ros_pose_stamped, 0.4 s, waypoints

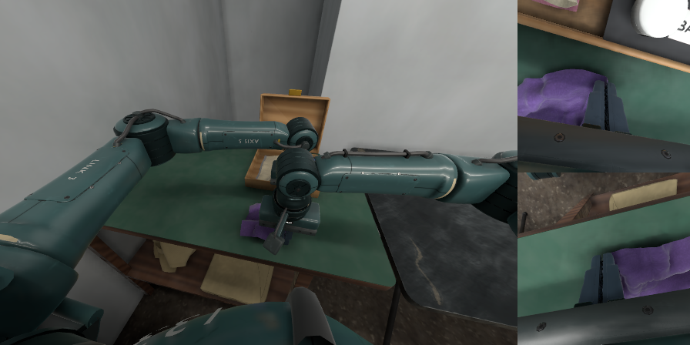R 340 8 28, 5 0 -100, -1 100 0, 2. L 467 7 28, 5 1 -100, 4 -100 -1, 2. Base. Head 13 39. Camera 113 19 405, 76 17 -63, 22 -98 0
right_pose: {position: {x: 0.3399, y: 0.0079, z: 0.0284}, orientation: {x: -0.003, y: 1.000, z: 0.001, w: 0.027}}
right_gripper: {position: 0.0016}
left_pose: {position: {x: 0.4669, y: 0.0072, z: 0.0283}, orientation: {x: -1.000, y: -0.019, z: -0.023, w: 0.004}}
left_gripper: {position: 0.0017}
base: {forward: 0.0000, left: 0.0000, turn_left: 0.000}
head: {pan: 0.220, tilt: 0.680}

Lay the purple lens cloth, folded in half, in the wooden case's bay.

right_pose: {position: {x: 0.3404, y: -0.0123, z: 0.0198}, orientation: {x: -0.003, y: 1.000, z: 0.001, w: 0.026}}
right_gripper: {position: 0.0028}
left_pose: {position: {x: 0.4671, y: -0.0138, z: 0.0194}, orientation: {x: -1.000, y: -0.019, z: -0.024, w: 0.003}}
left_gripper: {position: 0.0028}
base: {forward: -0.0001, left: 0.0000, turn_left: 0.000}
head: {pan: 0.222, tilt: 0.680}
